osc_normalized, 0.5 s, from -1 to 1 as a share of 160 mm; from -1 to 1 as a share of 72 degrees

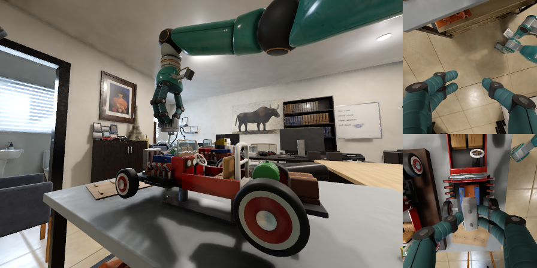R 576 16 223, 0 0 -100, -78 63 0, 19, tips 0 -17 145, 12 18 147, -12 19 146. L 392 343 216, 0 0 -100, -87 -50 0, 39, tips 0 29 145, 12 -28 147, -12 -28 146. Base. Camera 178 -14 154, 99 -16 7, -16 -99 0

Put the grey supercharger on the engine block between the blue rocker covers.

[-0.005, 0.003, -0.342, 0.000, 0.000, 0.000, 0.94, 0.000, 0.000, 0.000, 0.000, 0.000, 0.000, 0.000, -0.007, -0.004, 0.000, 0.000, 0.000, 0.000, 0.000, 0.000, 0.37, 0.000, 0.000, 0.000, 0.000, 0.000, 0.000, 0.000, 0.000, 0.000, 0.000, 0.000, 0.000]
